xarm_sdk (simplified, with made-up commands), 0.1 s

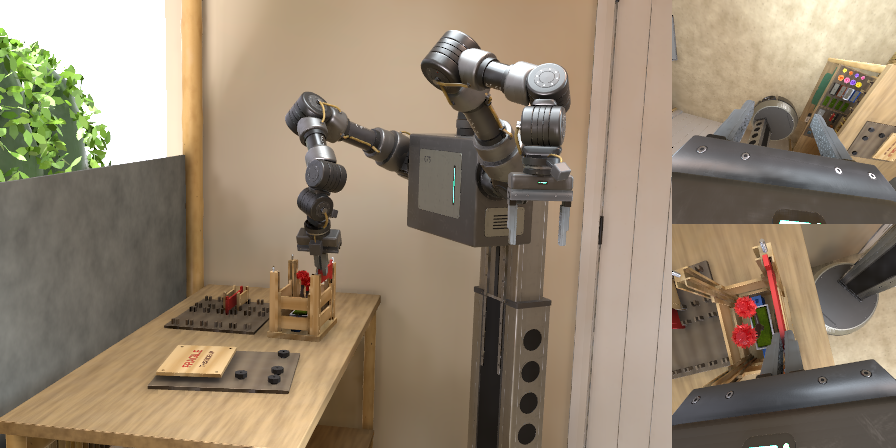R 414 -122 181, -24 -33 -91, -80 59 0, 5. L 280 611 383, -1 0 -100, 89 -46 -1, 80. Base. Camera 1182 1769 618, -39 -91 -15, -92 39 2
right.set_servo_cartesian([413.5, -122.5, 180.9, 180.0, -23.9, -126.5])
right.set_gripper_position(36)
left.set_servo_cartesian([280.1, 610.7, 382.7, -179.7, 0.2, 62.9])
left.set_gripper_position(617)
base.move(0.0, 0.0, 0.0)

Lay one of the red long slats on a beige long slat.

right.set_servo_cartesian([413.7, -122.3, 168.8, 180.0, -23.7, -126.4])
right.set_gripper_position(0)
left.set_servo_cartesian([279.9, 610.6, 382.8, -179.8, 0.3, 63.0])
